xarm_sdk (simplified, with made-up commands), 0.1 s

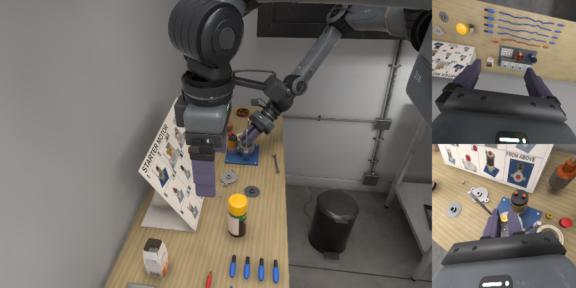R 515 -289 80, 62 45 -64, 59 -81 0, 19. L 518 322 479, 0 0 -100, 0 100 0, 94. Base. Camera 440 679 797, 15 -78 -60, -98 -17 -3
right.set_servo_cartesian([514.6, -289.5, 79.9, -180.0, -50.0, 36.1])
right.set_gripper_position(173)
left.set_servo_cartesian([518.1, 321.7, 478.8, 180.0, 0.2, 180.0])
left.set_gripper_position(850)
base.move(0.0, 0.0, 0.0)

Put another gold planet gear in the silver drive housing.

right.set_servo_cartesian([514.2, -289.0, 82.5, -180.0, -50.0, 36.1])
right.set_gripper_position(273)
left.set_servo_cartesian([518.1, 321.5, 479.1, 180.0, 0.2, 180.0])
